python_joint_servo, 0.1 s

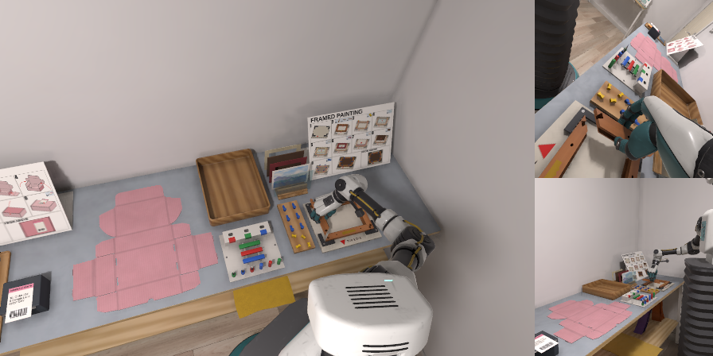R joints -5 57 82 90 -71 -80, 335 -487 79, -1 -7 -100, 43 90 -6, 19, tips 14 30 124, 23 63 125, 7 64 124, -10 43 56, -22 42 51. Torso joints 451. Base. Camera 40 169 1292, 40 -42 -82, -66 -75 6
arm.servo_j([-0.081, 0.990, 1.429, 1.574, -1.242, -1.392])
arm.gripper.move(0.019)
arm.move_thumb(0.014, 0.030, 0.124)
arm.move_index(0.023, 0.063, 0.125)
arm.move_middle(0.007, 0.064, 0.124)
arm.move_ring(-0.010, 0.043, 0.056)
arm.move_little(-0.022, 0.042, 0.051)
torso.move(0.451)
base.move(0.000, 0.000, 0.000)

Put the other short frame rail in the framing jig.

arm.servo_j([-0.102, 0.960, 1.409, 1.556, -1.209, -1.422])
arm.gripper.move(0.004)
arm.move_thumb(0.016, 0.048, 0.118)
arm.move_index(0.022, 0.055, 0.122)
arm.move_middle(0.006, 0.054, 0.120)
arm.move_ring(-0.011, 0.043, 0.055)
arm.move_little(-0.022, 0.042, 0.050)
